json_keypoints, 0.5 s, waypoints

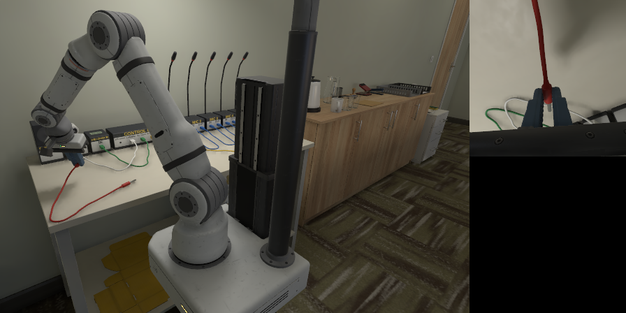R 219 -536 885, -27 -33 -90, 78 -63 0, 11. Base. Camera 380 503 1301, -60 -70 -38, -77 64 3
{"arm": {"points": [251.3, -496.0, 993.5, 206.7, -526.3, 885.1, 231.0, -545.8, 885.1]}, "base": [0.0, 0.0, 0.000]}

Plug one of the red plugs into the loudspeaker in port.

{"arm": {"points": [272.4, -597.8, 982.9, 253.9, -646.8, 874.4, 273.6, -650.2, 874.5]}, "base": [0.3, 0.0, 0.000]}
